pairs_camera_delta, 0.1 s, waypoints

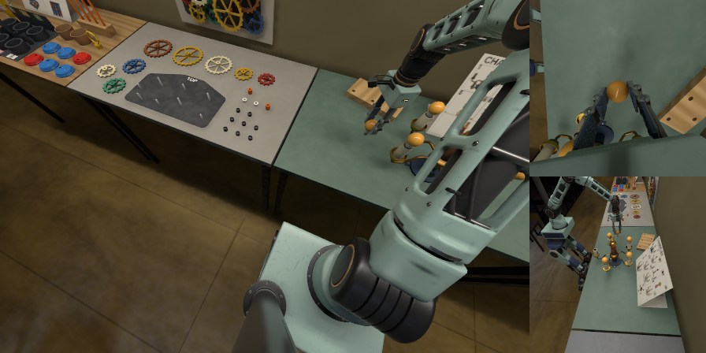R 394 -191 710, 0 44 90, -10 -89 44, 42. Base. Camera 683, 0 -44 -90

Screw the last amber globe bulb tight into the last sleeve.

position x=+1 y=+0 z=+2 rotation rx=-0.2 ry=-0.1 rz=+0.1 grip=-6 | base forward=-9 left=+4 turn_left=+0.0
